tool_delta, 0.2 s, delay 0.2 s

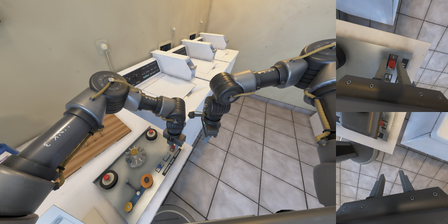R 184 483 325, 0 100 0, 4 0 100, 39. L 32 583 327, 0 100 0, 83 0 -56, 28. Base. Camera 611, 0 69 72, 100 0 0

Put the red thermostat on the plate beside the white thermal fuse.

R500500500 L488497449500500500532 B500500500
